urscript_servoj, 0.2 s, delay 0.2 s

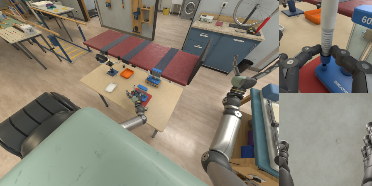R joints 30 -1 11 70 -22 40 -126, 774 -237 1308, 63 10 77, 26 91 -33, 126, tips 0 -75 145, 23 74 147, 0 74 147, -23 74 147. L joints 3 6 -26 67 67 -7 112, 564 376 858, 69 70 -17, 70 -71 -3, 10, tips 0 16 144, 23 -77 145, 0 -12 147, -23 -77 145. Torso joints 872. Base. Head 32 53. Camera 117 39 1590, 50 32 -80, 53 -85 0
servoj([0.5243, -0.0222, 0.1870, 1.2140, -0.3782, 0.7009, -2.1931]) # right
rq_move(0) # right
set_thumb([0.000, -0.075, 0.145]) # right
set_index([0.023, 0.074, 0.147]) # right
set_middle([0.000, 0.074, 0.147]) # right
set_ring([-0.023, 0.074, 0.147]) # right
servoj([0.0466, 0.0989, -0.4612, 1.1700, 1.1608, -0.1290, 1.9584]) # left
rq_move(234) # left
set_thumb([0.000, 0.016, 0.144]) # left
set_index([0.023, -0.077, 0.145]) # left
set_middle([0.000, -0.012, 0.147]) # left
set_ring([-0.023, -0.077, 0.145]) # left
set_torso([0.872])
set_base([0.000, 0.000, 0.0000])
set_head([0.5591, 0.9330])

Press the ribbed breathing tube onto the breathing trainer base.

servoj([0.5253, -0.0218, 0.1870, 1.2115, -0.3782, 0.7018, -2.1931]) # right
servoj([0.0884, 0.0517, -0.4314, 1.0495, 1.1660, -0.0874, 2.0122]) # left
rq_move(254) # left
set_thumb([0.000, -0.001, 0.137]) # left
set_index([0.023, -0.076, 0.145]) # left
set_middle([0.000, 0.017, 0.129]) # left
set_ring([-0.023, -0.076, 0.145]) # left
set_base([0.000, 0.000, 0.0001])
set_head([0.5578, 0.9330])
